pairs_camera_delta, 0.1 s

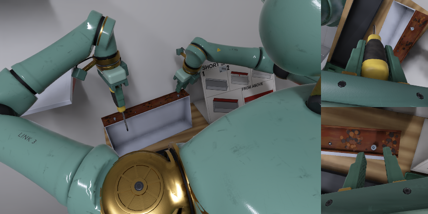R 90 -84 816, -19 52 83, 73 -49 47, 28. L -130 -23 581, 7 75 66, -55 -52 65, 29. Base. Camera 1568, -7 -75 -66

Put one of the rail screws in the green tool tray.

R: position x=-2 y=+3 z=+5 rotation rx=+0.2 ry=+0.1 rz=-0.1 grip=-3 | L: position x=+0 y=+0 z=+0 rotation rx=-0.1 ry=+0.1 rz=+0.0 grip=-29
